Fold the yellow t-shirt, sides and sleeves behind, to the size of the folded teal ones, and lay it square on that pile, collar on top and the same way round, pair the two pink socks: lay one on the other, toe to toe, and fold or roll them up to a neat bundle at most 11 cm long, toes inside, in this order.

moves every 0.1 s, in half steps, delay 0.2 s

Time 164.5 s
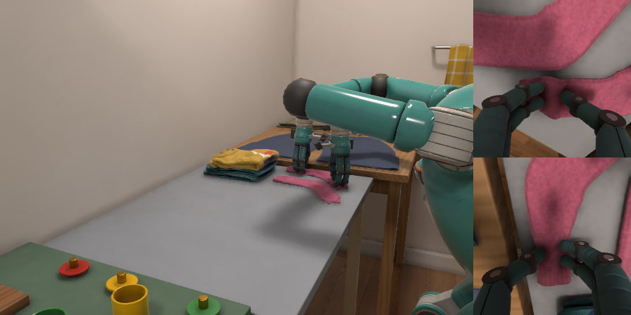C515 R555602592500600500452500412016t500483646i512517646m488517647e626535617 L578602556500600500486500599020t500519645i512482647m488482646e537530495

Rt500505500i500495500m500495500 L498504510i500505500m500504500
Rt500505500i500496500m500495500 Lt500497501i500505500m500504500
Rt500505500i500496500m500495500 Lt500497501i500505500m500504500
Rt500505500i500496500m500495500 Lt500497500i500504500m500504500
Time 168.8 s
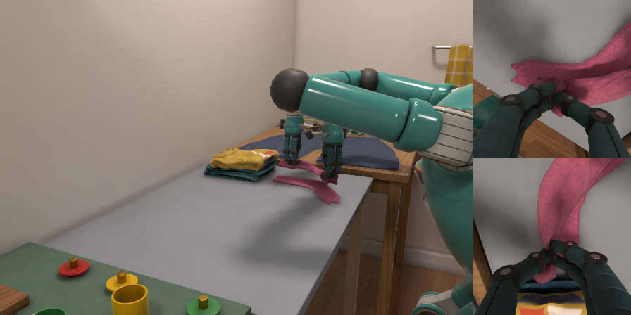C515 R544589569501600500452500412000t500493645i512505646m488506646e610530604 L567590535500600499485501599000t500509645i512497646m488497646e527523473

R496522491 L495522489
R495518494 L496518493
R497514495 L497514495e498502496
R498510496 L498512496e498500496
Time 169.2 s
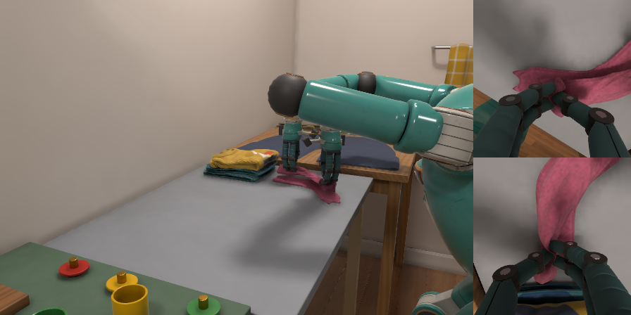C515 R542594566501600500452500412000t500493645i512505646m488506646e608533603 L565594533500600499485501599000t500509645i512497646m488497646e526526471

Le499500498
hold
R501500502
hold
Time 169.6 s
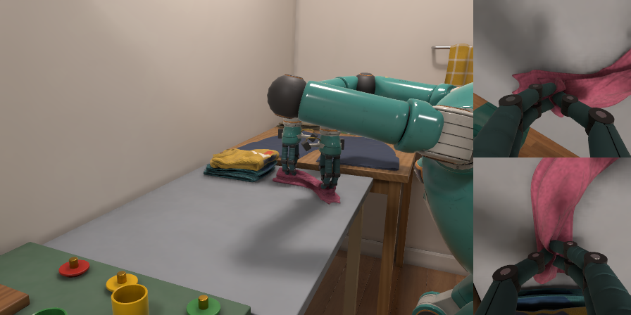C515 R542596565501600499452500412000t500493645i512505646m488506646e607534602 L565597532500600499485501599000t500509645i512497646m488497646e526526470

hold
hold
R499504498 L499504498
R499506498501500502500 L499508498
R497510499 L498510496503502501500
